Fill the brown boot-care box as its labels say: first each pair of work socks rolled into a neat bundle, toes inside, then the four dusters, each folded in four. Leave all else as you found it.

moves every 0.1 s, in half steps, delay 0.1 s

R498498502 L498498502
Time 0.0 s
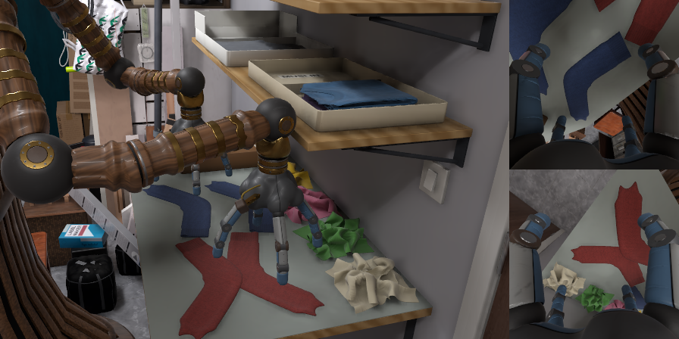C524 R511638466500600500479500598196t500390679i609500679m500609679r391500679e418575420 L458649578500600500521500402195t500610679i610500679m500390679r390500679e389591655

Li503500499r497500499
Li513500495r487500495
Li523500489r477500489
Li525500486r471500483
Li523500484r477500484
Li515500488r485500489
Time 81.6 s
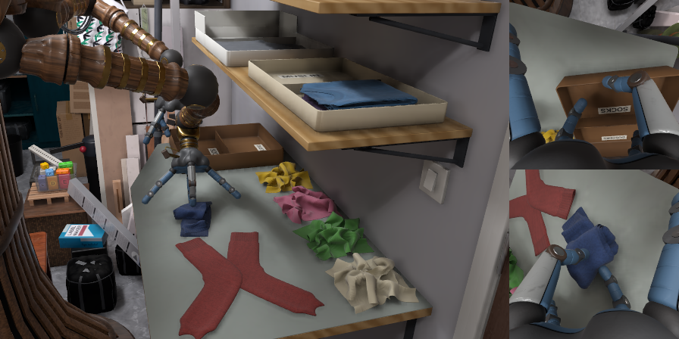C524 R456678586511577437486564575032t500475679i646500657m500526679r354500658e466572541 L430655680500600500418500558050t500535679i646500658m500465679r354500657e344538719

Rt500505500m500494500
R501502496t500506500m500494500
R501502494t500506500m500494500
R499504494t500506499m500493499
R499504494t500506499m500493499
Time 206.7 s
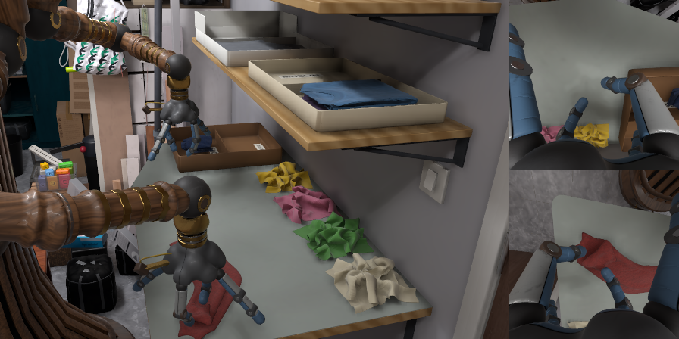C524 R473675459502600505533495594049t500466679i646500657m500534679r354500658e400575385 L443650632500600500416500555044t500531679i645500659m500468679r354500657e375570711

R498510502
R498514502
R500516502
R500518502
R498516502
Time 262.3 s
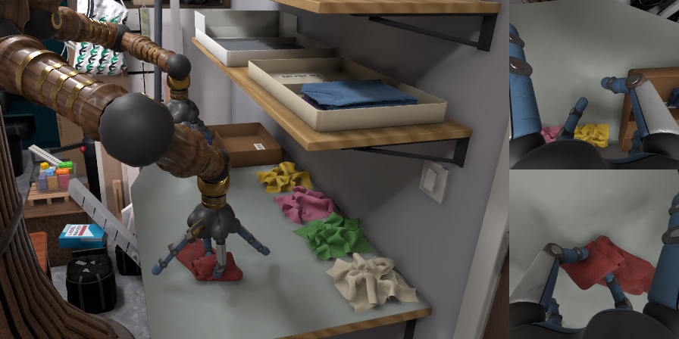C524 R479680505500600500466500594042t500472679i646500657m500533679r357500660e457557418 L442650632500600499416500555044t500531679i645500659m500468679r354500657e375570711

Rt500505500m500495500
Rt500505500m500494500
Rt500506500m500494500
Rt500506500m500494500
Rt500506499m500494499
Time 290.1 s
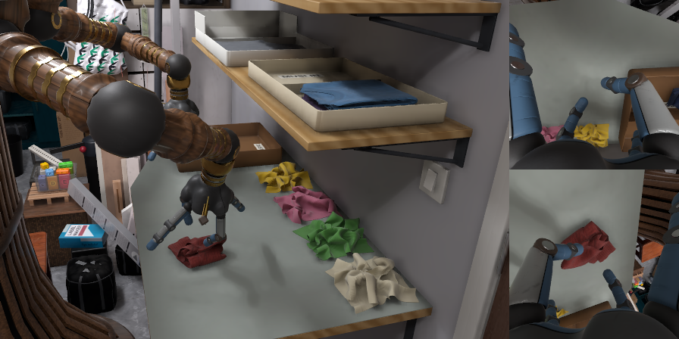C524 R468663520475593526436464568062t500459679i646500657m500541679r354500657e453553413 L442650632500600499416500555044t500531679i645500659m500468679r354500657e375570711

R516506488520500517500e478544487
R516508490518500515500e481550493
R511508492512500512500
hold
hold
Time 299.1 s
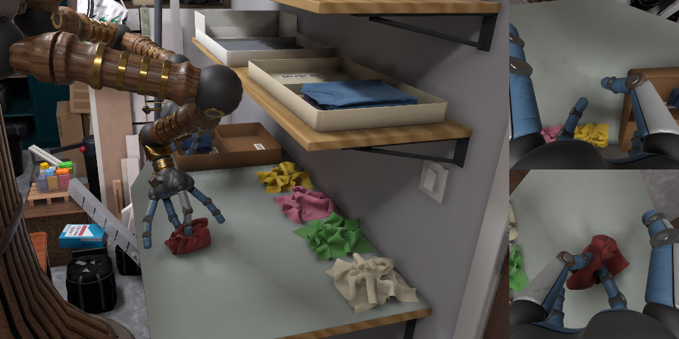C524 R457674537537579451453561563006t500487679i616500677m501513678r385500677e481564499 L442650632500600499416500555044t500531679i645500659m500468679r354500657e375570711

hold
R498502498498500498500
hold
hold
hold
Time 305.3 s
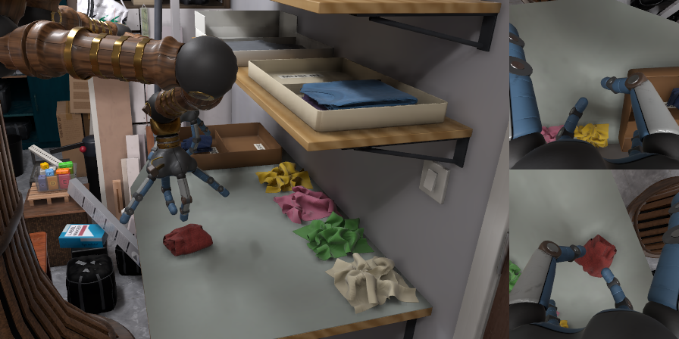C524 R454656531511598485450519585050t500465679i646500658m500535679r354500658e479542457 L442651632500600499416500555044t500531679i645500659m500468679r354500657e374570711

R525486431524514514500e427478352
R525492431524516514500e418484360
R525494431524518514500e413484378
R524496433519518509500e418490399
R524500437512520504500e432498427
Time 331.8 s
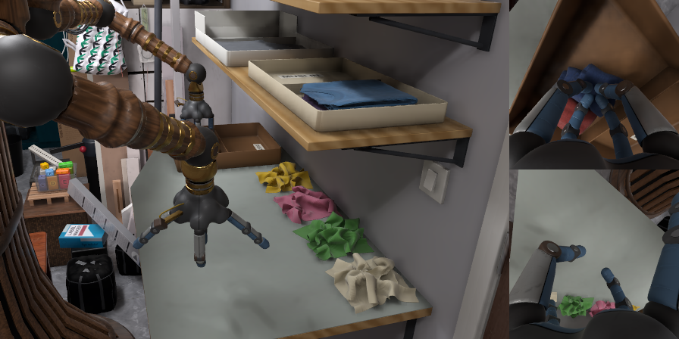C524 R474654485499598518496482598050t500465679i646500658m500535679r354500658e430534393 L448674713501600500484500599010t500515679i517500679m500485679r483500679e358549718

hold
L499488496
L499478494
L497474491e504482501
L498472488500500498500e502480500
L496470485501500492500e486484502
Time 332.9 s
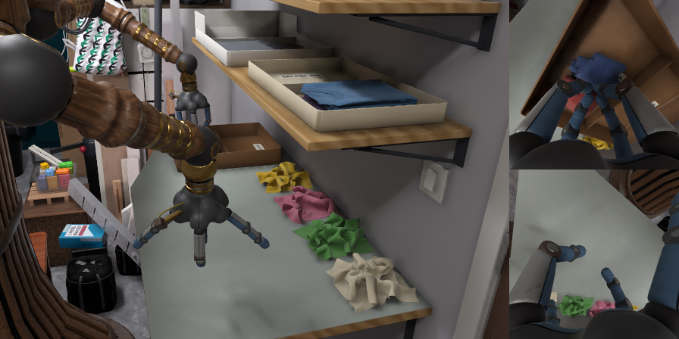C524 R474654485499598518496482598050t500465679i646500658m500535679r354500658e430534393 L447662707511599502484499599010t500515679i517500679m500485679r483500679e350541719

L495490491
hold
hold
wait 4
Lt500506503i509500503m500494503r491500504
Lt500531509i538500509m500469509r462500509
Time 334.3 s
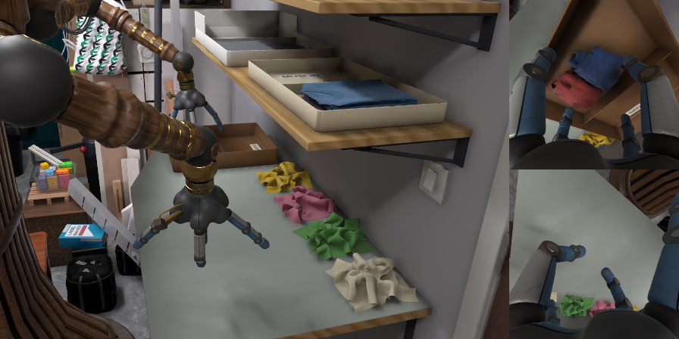C524 R474654485499598518496482598050t500465679i646500658m500535679r354500658e430534393 L446660706513599503484499599166t500594684i616500678m500408685r380500676e347540719

Li511500491r486500489
Li505500496
Li505500496
Li504500496
R499500506500502498500t500505500m500496500 L497496493500498498500t500494500m500504500
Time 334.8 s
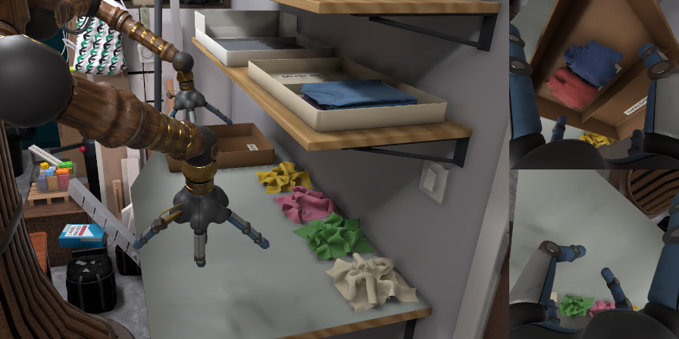C524 R474654485499598518496482598050t500465679i646500658m500535679r354500658e430534393 L446661706513599503484499599195t500610679i645500659m500390679r355500658e347540719

R504502527501504496500t500505498i499500501m500494498r501500501 L493494477498492498500t500488500m500510500
R509504548501506494500t500501500i501500500m500499500r499500500 L492492460498488498500t500488500m500512500
R512504556503506492500t500502499m500498499e539526526 L493492452498486498500t500491500m500512500
R511506560503506492500t500511495i496500504m500485493r503500503e539528526 L492492448498484498500t500494500m500512500e502504500
R511506564503508490500t500502501i499500501m500499501r501500500e540534528 L490492446498484498500t500495500m500512500e504502501
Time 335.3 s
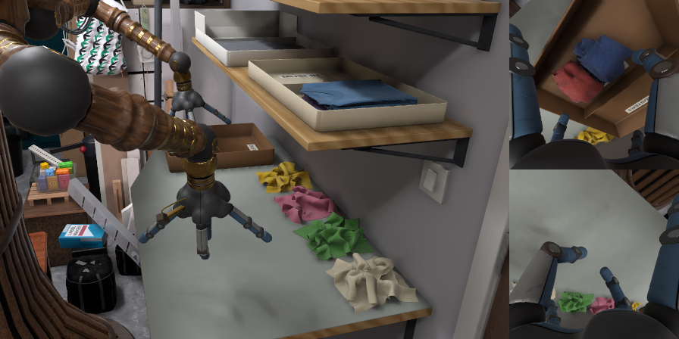C524 R476655495504598519500481598043t500468678i647500657m500531678r354500657e435538397 L445659698515599503476501597175t500597679i642500661m500403679r354500657e345540719

R512504569503508490500t500505498i499500501m500491497r501500501 L491494442496482497500t500495500m500512500e506510501
R513504573505508491500t500494503i502500498m500508504r498500498 L493494438496480497500t500494500m500512500e510514501
R513508577506510489500t500497501i502500498m500505502r495500496 L494496434496480497500t500493500m500512500
R514508579504510488500t500496502m500506503r496500497 L496496433496480497500t500492499m500512500
R516506581504510488500i503500497 L498498433496478499500t500492499m500512500
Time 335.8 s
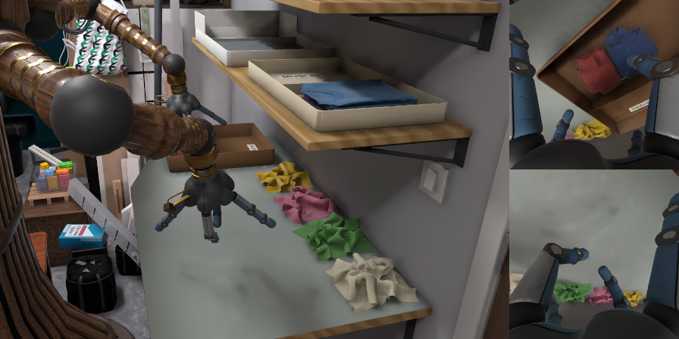C524 R480657515514597521506478597036t500472678i644500660m500527677r357500660e447550406 L443658682517599504459504591148t500588679i642500661m500421679r354500657e346543719

R516508583506510489500 L498502433496476499500t500491500m500512500
R516508581506510489500 L498502435496476499500t500491500m500512500
R514506579504508488500 L499502437496478499500t500491500m500512500
R513506575504508488500e537542564 L499504441494478499500t500492500m500512500
R514506571504508488500e531540561 L500504447496480499500t500490500m500512500
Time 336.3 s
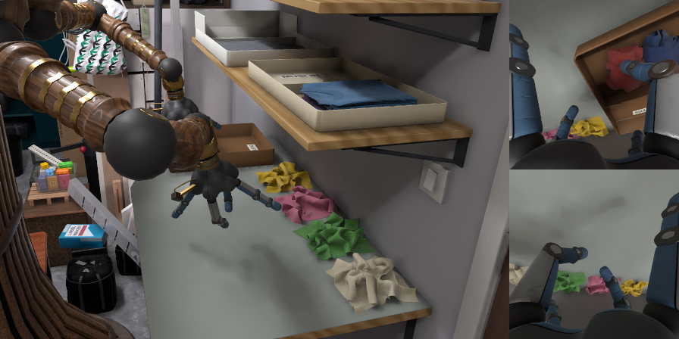C524 R486659538525594523513473596040t500470679i643500660m500530679r355500658e458565422 L443658664517598504439507579116t500574679i642500661m500438679r354500657e351553718

R514506567505508491500e527538563 L501504450496482499500t500488500m500512500
R511506562505508491500 L503506452496482499500t500488500m500512500
R509506558503508490500 L502504460498486500500t500488500m500512500
R510504554503506492500 L500500476t500488500m500512500
R509502546503504492500 L497500491500498498500t500488500m500512500
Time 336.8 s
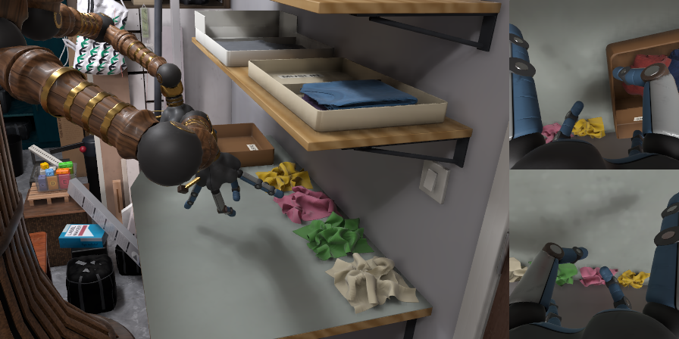C524 R490661557535591524518469593040t500470679i643500660m500530679r355500658e466575438 L444660651517599504426510566082t500558679i642500661m500456679r354500657e358563716

R502500525 Lt500488500m500511500
Lt500488500m500506500
Lt500488500m500504500
Lt500488500
L500498498t500497498i504500497m500508497r501500501
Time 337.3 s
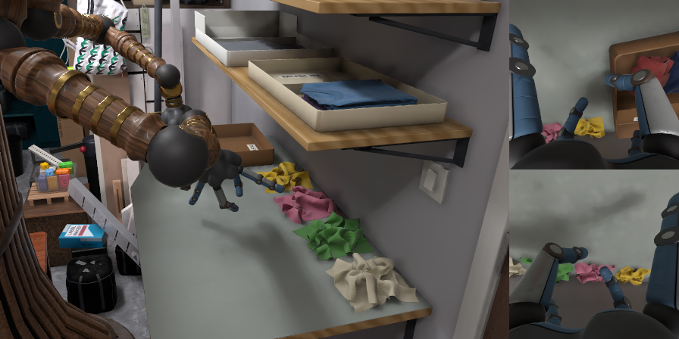C524 R492662563538589524519467593040t500470679i643500660m500530679r355500658e467579444 L444660650518598504425511566050t500539679i642500661m500469679r354500657e358564716

Lt500500499i504500496m500501500r501500500
Lt500499500m500501499r501500500
L500498498t500489497i499500500m500512494r503500503
Lt500479491i492500506m500526485r504500504
Lt500502501i498500502m500497502r503500503
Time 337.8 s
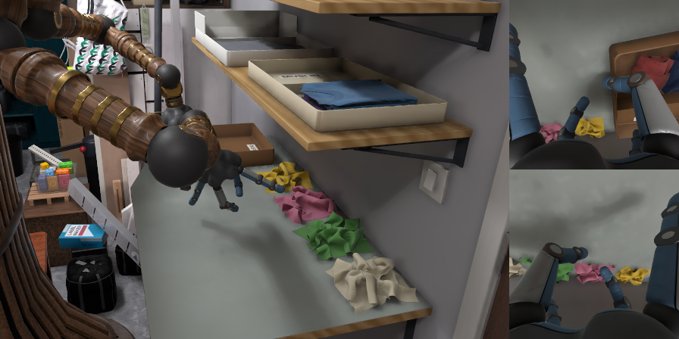C524 R492662563538589524519467593040t500470679i643500660m500530679r355500658e467579444 L444660650517598504425511566038t500531678i645500658m500474677r355500658e358564716

Lt500506504i503500498m500487506r498500498
Lm500482509
Re494514499
Re481540495 Li501500499
Re471558494
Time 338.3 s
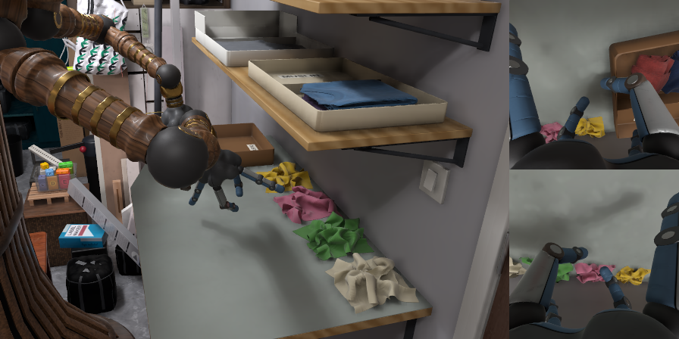C524 R492662563538589524519467593040t500470679i643500660m500530679r355500658e467580444 L444660650517598504425511566039t500530679i646500658m500471679r355500658e358564716

Re468562495
Re468560499
Re465558501
Re465558503 L498498498
Re463558507
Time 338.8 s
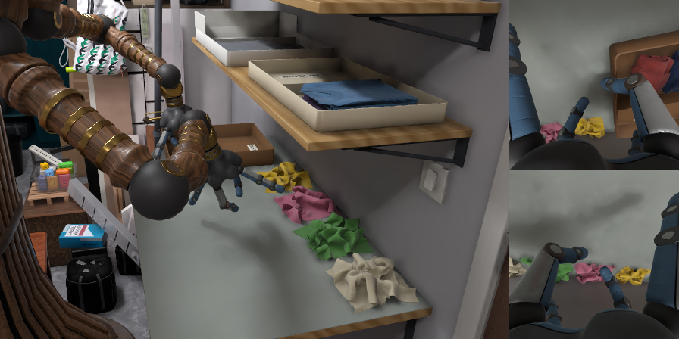C524 R492662563538589524519467593040t500470679i643500660m500530679r355500658e458596442 L444660650517598504425511566040t500530679i646500658m500471679r354500658e358564716

Re462558508
Re462556512
Re461554514
Re461552516
Re461550518 L498498498
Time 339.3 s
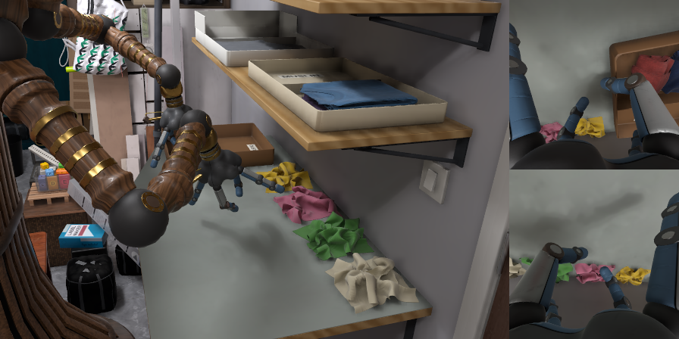C524 R492662563538589524519467593040t500470679i643500660m500530679r355500658e447612444 L444660650517598504425511566040t500530679i646500658m500471679r354500658e358564716

Re461548520
Re460548522
Re460546526
Re459544528
Re459542530
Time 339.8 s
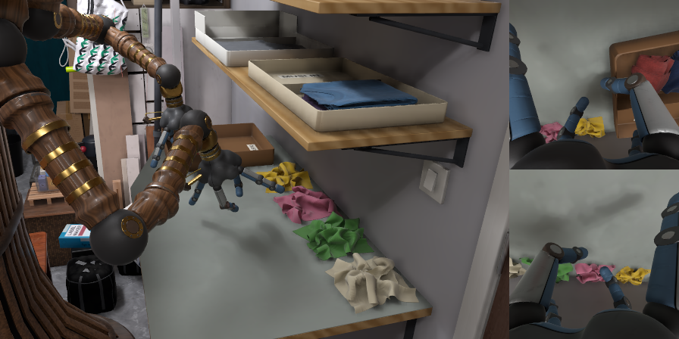C524 R492662563538589524518467593040t500470679i643500660m500530679r355500658e435625450 L444660650517598504425511566040t500530679i646500658m500471679r354500658e358564716

Re461538529
hold
hold
hold
R505498519500502502500
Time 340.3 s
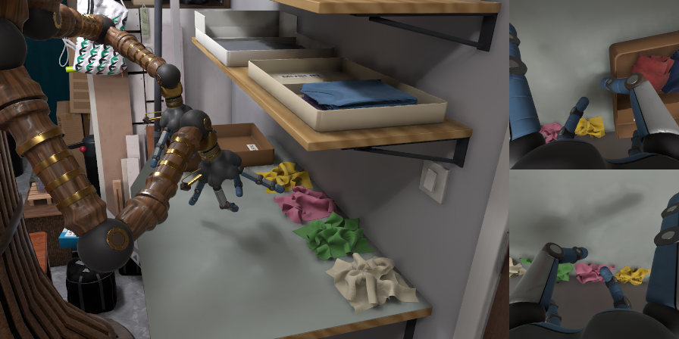C524 R492662563538589524519467593040t500470679i643500660m500530679r355500658e428632455 L444660650517598504425511566040t500530679i646500658m500471679r354500658e358564716

R510500540499504504500
R511502548499504506500
R511502546501504506500
R515500549501504506500
R517502551501504506500
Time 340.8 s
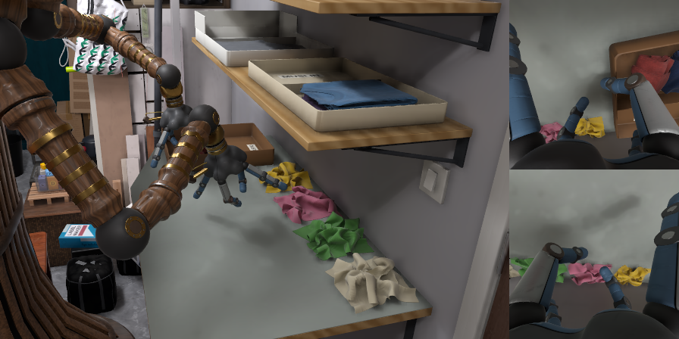C524 R494662572535591522522469592040t500470679i643500660m500530679r355500658e435631465 L444660650517598504425511566040t500530679i646500658m500471679r354500658e358564716

R518502555501504506500
R520504558501504506500
R521504560501504508500
R523506562501504508500
R525506564501504508500
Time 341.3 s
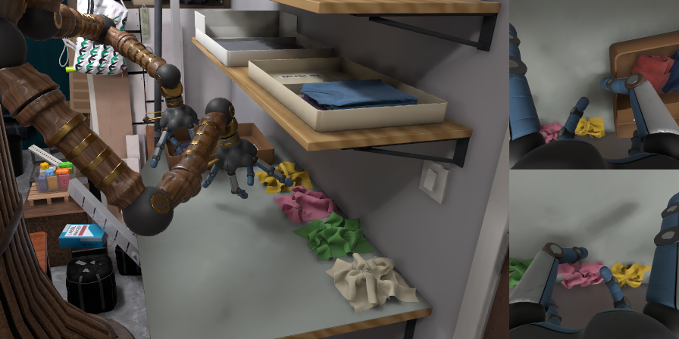C524 R500664590528594520529471591040t500470679i643500660m500530679r355500658e446625480 L444660650517598504425511566040t500530679i646500658m500471679r354500658e358564716

R525506562501504508500e537462562
R527506561501504506500
R527506561501504506500
R526508558499504508500
R526506554495504507500
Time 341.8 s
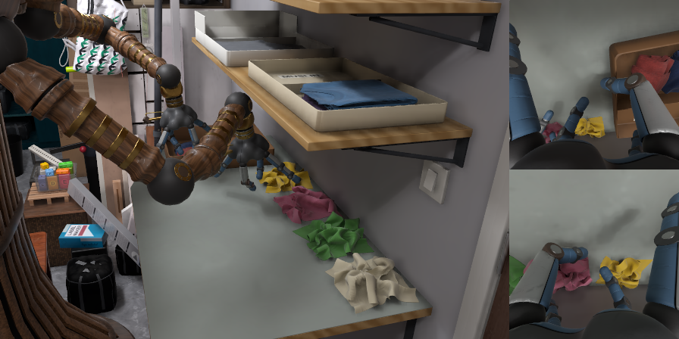C524 R508667608521596519536475590040t500470679i643500660m500530679r355500658e455615499 L444660650517598504425511566040t500530679i646500658m500471679r354500658e358564716

R527506551495502507500
R525508548495502507500
R526510544493502507500
R524508540493502505500
R525506538495502505500
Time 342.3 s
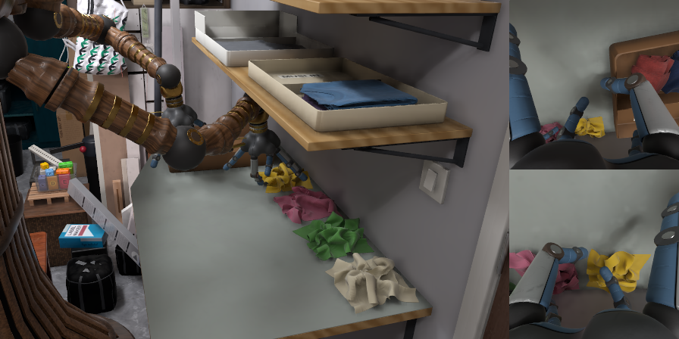C524 R515670623512599512540484590040t500470679i643500660m500530679r355500658e460603521 L444660650517598504425511566040t500530679i646500658m500471679r354500658e358564716

R521506534497502504500
R511502520498502502500
hold
hold
hold
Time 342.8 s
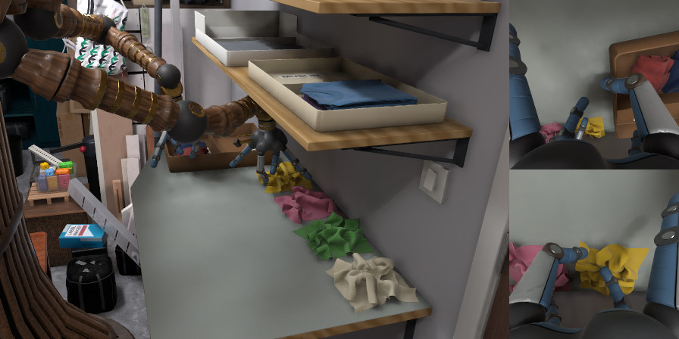C524 R519672631508599508542490590040t500470679i643500660m500530679r355500658e459593536 L444660650517598504425511566040t500530679i646500658m500471679r354500658e358564716

hold
R498498498
R501500496500494498500t500505500i503500497m500495500
R501506494500486498500
R501512492498478500500t500505500m500495500
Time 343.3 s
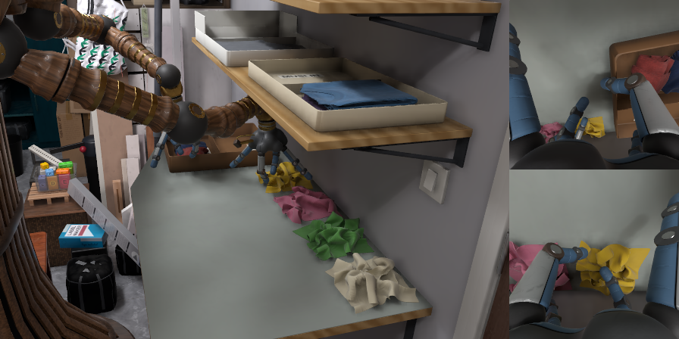C524 R519672630509599508540489591039t500471679i643500660m500529679r355500658e459594535 L444660650517598504425511566040t500530679i646500658m500471679r354500658e358564716

R501514490496474499500t500501500i503500497m500498499
R501514492496474499500t500507497i501500499m500488495r501500501
R501518494496474499500t500502500i503500497m500498500r499500499
R501518496498480498500t500506497i503500498m500492496r501500500
R499518496t500512493i499500500m500483490r503500503
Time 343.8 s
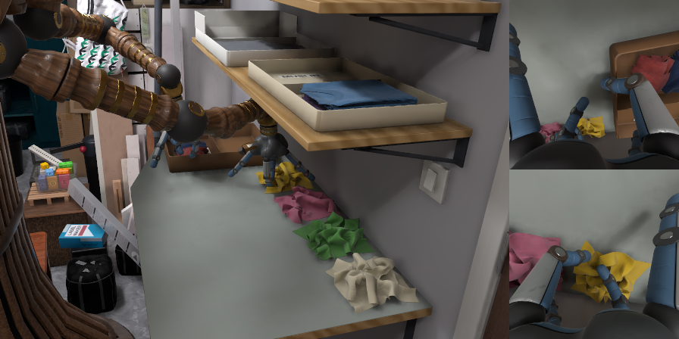C524 R520677629507600507517492598020t500479677i642500661m500519676r355500659e458593537 L444660650517598504425511566040t500530679i646500658m500471679r354500658e358564716

R499516496500498500500t500501499i503500497m500498499r499500499
R497514495t500504498i498500502m500493497r499500499
R496510497t500506497i492500506m500492495r503500503
Rt500508496i492500506m500490494r508500506
Rt500491505i505500496m500513507r497500497
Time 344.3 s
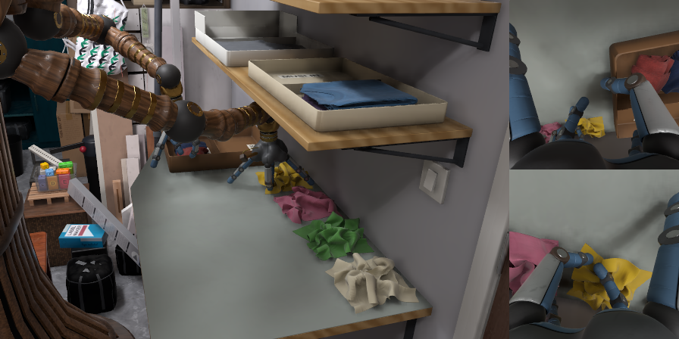C524 R520681629507600507513492599003t500487673i641500662m500509671r357500661e457594538 L444660650517598504425511566040t500530679i646500658m500471679r354500658e358564716

Rt500488507r495500496
Rr488500489
Rr492500493
Rt500496502m500504502r496500497
Rt500496502
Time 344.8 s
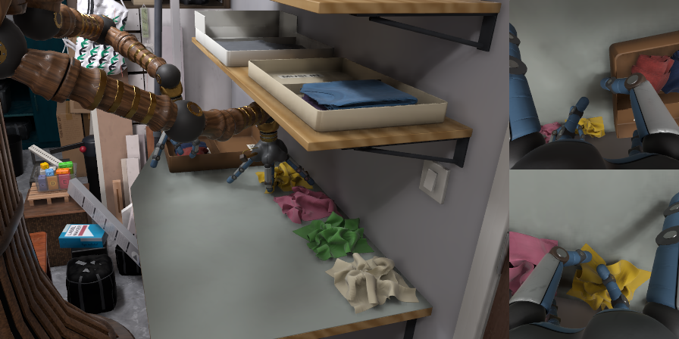C524 R520681629508599507513492599021t500481677i645500659m500521678r355500658e457594538 L444660650518598504425511566040t500530679i646500658m500471679r354500658e358564716

hold
Rt500502502m500496501
Rt500503501
Rt500503501m500495500
Rt500505500m500493499
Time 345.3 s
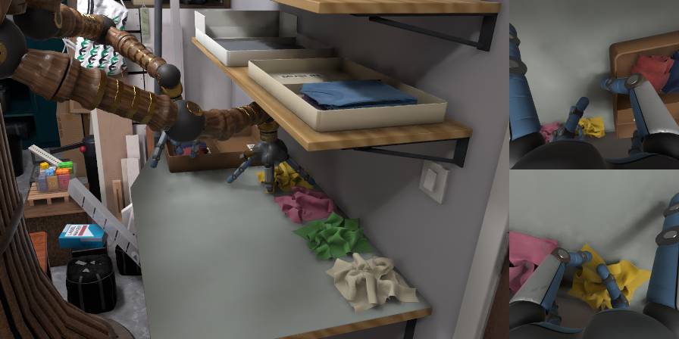C524 R520681629507600507513492599018t500482679i645500659m500520680r355500659e457594538 L444660650518598504425511566040t500530679i646500658m500471679r354500658e358564716

Rm500494499
Rt500504501m500494500
Rt500504501m500495500
Rt500504500m500495500
Rt500505500m500494500
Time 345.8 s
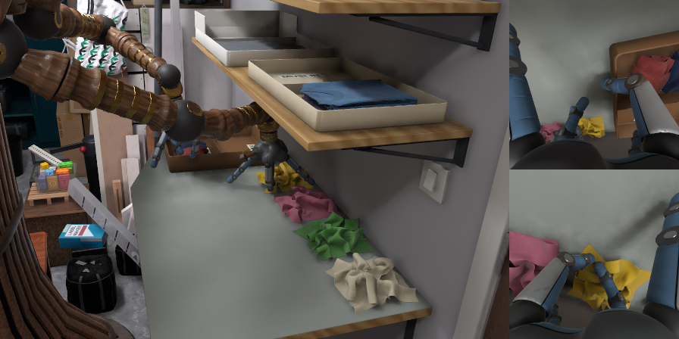C524 R520681629507600506513493599004t500489679i645500659m500512679r355500659e457594538 L444660650517598504425511566040t500530679i646500658m500471679r354500658e358564716

Rt500505500m500493501
Rt500505500m500493501
Rt500506500m500493499
Rt500514492i499500500m500479489r501500501
Rt500525483i496500503m500461475r504500504
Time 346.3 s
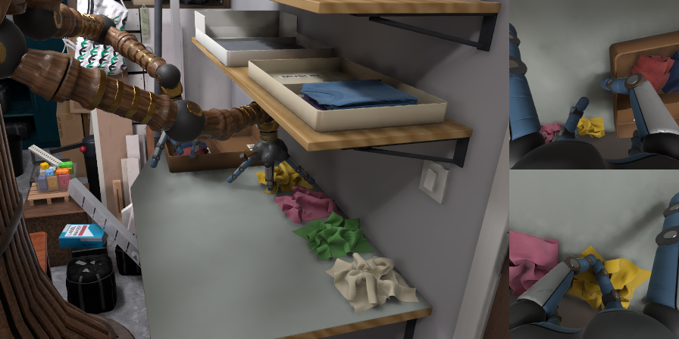C524 R520681629508599507513492599000t500492681i645500659m500507682r355500659e457594538 L444660650518598504425511566040t500530679i646500658m500471679r354500658e358564716

Rt500532475i493500506m500450462r508500507
Ri493500505r509500507
Ri494500504r508500506
Ri495500504r508500506
Ri492500505r508500505
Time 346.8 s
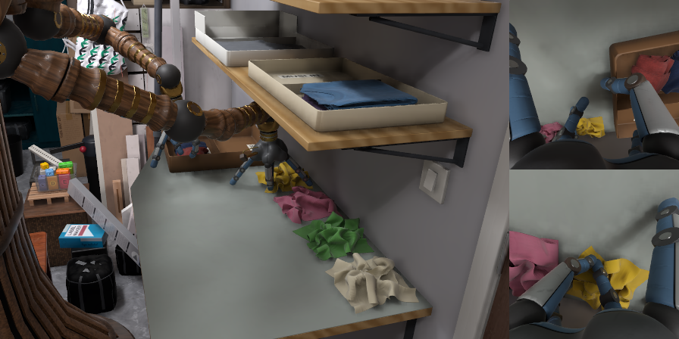C524 R520681629508599507513492599000t500494680i633500668m500506682r365500666e457594538 L444660650517598504425511566040t500530679i646500658m500471679r354500658e358564716

Ri492500505r508500505
Ri495500503r504500502
Ri496500502r505500503
Ri496500502r506500503
hold
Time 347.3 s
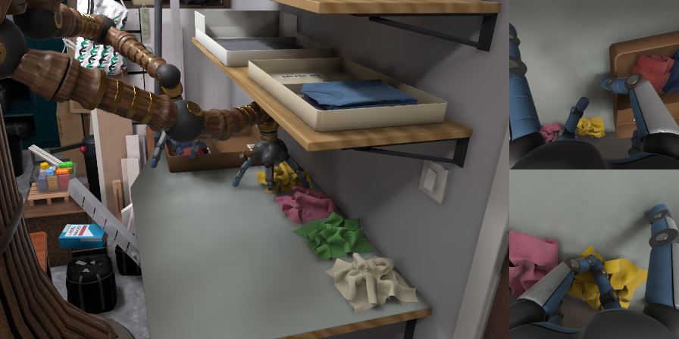C524 R520681629508599507513492599000t500494680i624500673m500506682r374500673e457594538 L444660650518598504425511566040t500530679i646500658m500471679r354500658e358564716

Ri496500502r504500502
Rr504500502
Ri497500501
Ri497500501r503500501
Rm500453463
R496500497500504500500t500525482i502500499m500459470r498500499
R496498497500508500500t500506492i509500495m500484487r485500492
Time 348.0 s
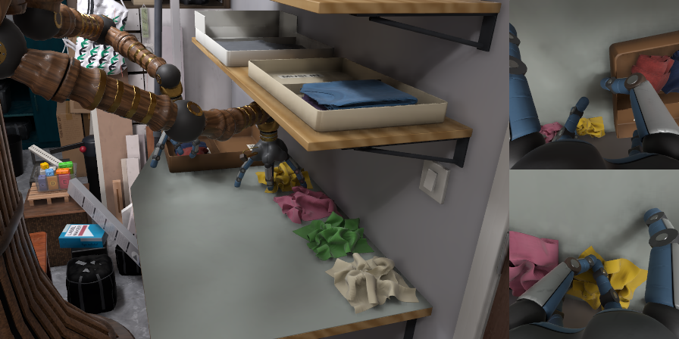C524 R520681629508599507514492599000t500493680i618500676m500506682r383500676e457594538 L444660650517598504425511566040t500530679i646500658m500471679r354500658e358564716

R497494495502512500500t500485498i521500487m500515496r479500488
R497490495502514502500t500477499i521500486m500520496r481500488
R497486495500514502500t500480501i516500489m500526500r487500490
R496484497500514502500t500487501i511500491m500519502r493500494
R497486495500516502500r495500496e503486509
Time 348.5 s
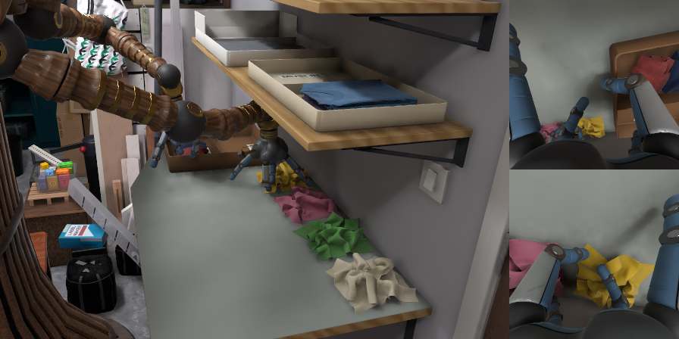C524 R520679629507600506526492596033t500472679i641500662m500524678r361500663e457594538 L444660650517598504425511566040t500530679i646500658m500471679r354500658e358564716

R497486495500516500500r492500493
R499486496502512500500r495500496
R499488496502510502500r497500497
R499492496500508502500
R498496498500504500500
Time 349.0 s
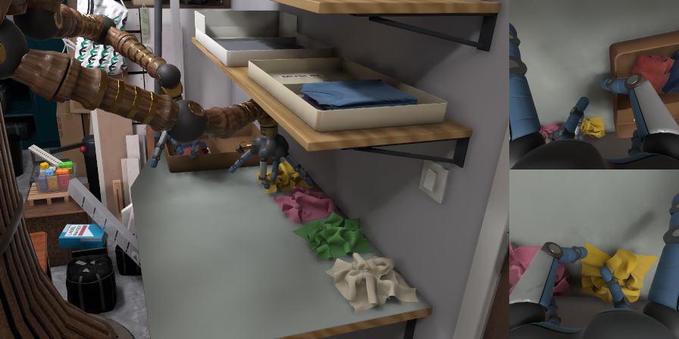C524 R520676628506600506538492592042t500469679i646500657m500530679r355500659e459593536 L444660650517598504425511566040t500530679i646500658m500471679r354500658e358564716

hold
hold
R497496495
hold
hold
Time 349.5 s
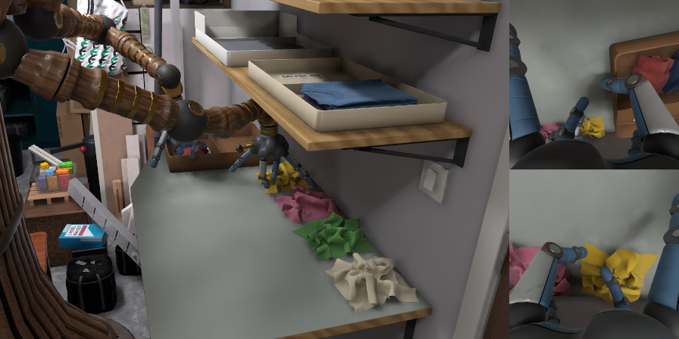C524 R520676628507600506539492592042t500469679i646500657m500530679r354500658e459593537 L444660650517598504425511566040t500530679i646500658m500471679r354500658e358564716

R498496498 L498496498
Re503504509 Le506500503
Re506514503 Le505504505
Re506520503 Le501512504
Re506520503 Le501512504
R496498497e505520505 Le502514502
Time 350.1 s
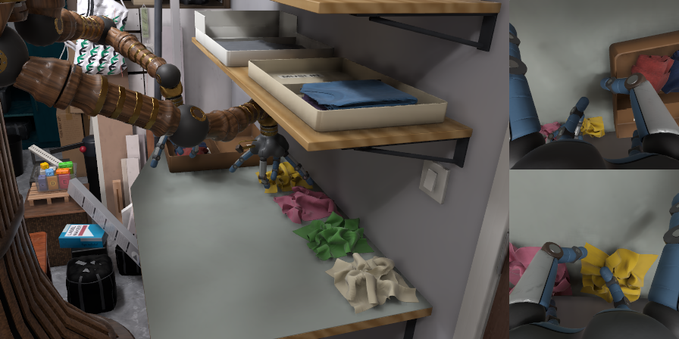C524 R520676628507600506539492592042t500469679i646500657m500530679r354500658e460597535 L444660650518598504425511566040t500530679i646500658m500471679r354500658e358565717

Re505516505 Le502512502
Re503512507 L498500498e502510502
R498500498e501508508 Le502508500
R498498498
hold
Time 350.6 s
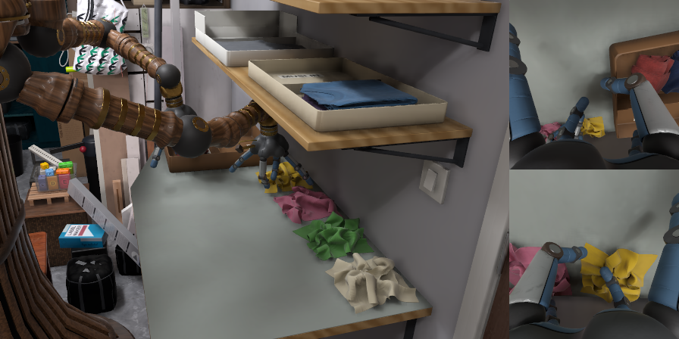C524 R520676628507600506539492592042t500469679i646500657m500530679r354500658e462603534 L444660650518598504425511566040t500530679i646500658m500471679r354500658e358567717

hold
hold
R500504502497506504500
R503508507495512505500
R502508510495516507500
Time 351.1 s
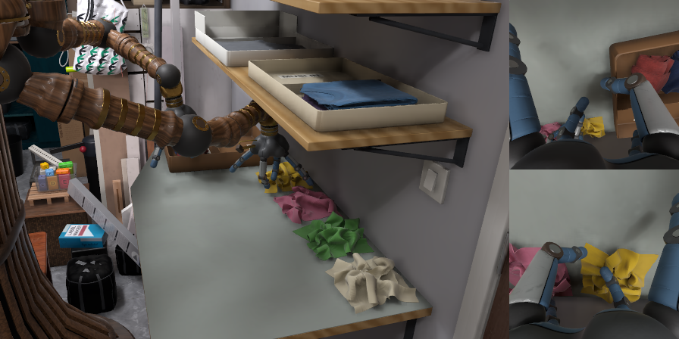C524 R520676629505600505541493591042t500469679i646500657m500530679r354500658e461601536 L444660650517598504425511566040t500530679i646500658m500471679r354500658e358567717

R501510508493518507500
R500510502495512505500 L498498498
R496514497
R497514493500502500500
R497512495
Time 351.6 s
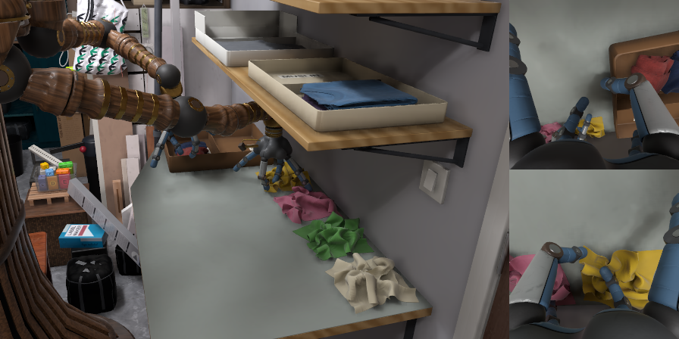C524 R521680631500600500551500586041t500469679i646500657m500530679r354500658e457594548 L444660650518598504425511566040t500530679i646500658m500471679r354500658e358567717

R497506495
Rm500502501
hold
hold
Rt500505500m500497501
hold
